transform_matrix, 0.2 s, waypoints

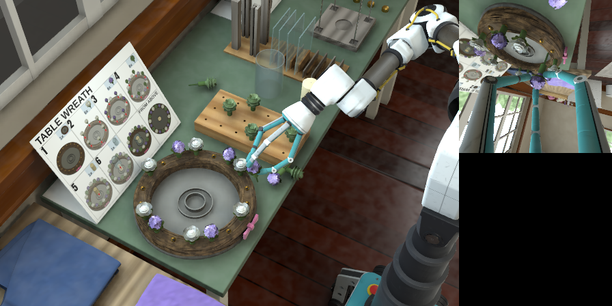R 478 77 939, 35 74 -57, -83 53 18, 33, tips 0 -18 198, 23 13 199, -21 13 199. Base. Camera -1 936 2229, 33 -52 -78, -85 -53 -1
matrix: -0.435 -0.829 0.352 0.478 -0.414 0.531 0.739 0.077 -0.800 0.175 -0.574 0.939; gripper: 0.033; thumb: 0.000 -0.018 0.198; index: 0.023 0.013 0.199; middle: -0.021 0.013 0.199
base: 0.000 0.000 0.000

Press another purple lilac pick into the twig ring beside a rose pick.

matrix: -0.236 -0.864 0.445 0.464 -0.373 0.503 0.779 0.115 -0.897 0.018 -0.441 0.931; gripper: 0.018; thumb: 0.000 -0.003 0.193; index: -0.003 0.000 0.190; middle: 0.003 0.000 0.191
